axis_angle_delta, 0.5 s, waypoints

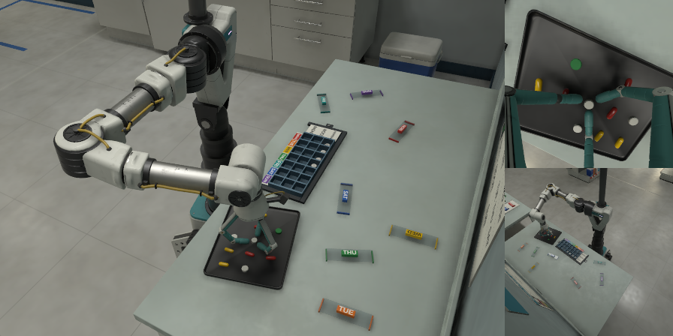R 318 -490 833, 0 0 -100, -7 -100 0, 26, tips 0 -19 167, 17 10 168, -17 10 168. Base. Camera 588 -1121 1744, -28 68 -68, 95 32 -7

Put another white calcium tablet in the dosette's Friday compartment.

position: 0.0 0.0 -0.2; rotation: -0.21 0.95 -0.25 0.1; gripper: 0.9; thumb: 0.0 0.8 0.1; index: -0.9 -0.5 0.0; middle: 0.9 -0.5 0.0
base: 0.0 0.0 0.0
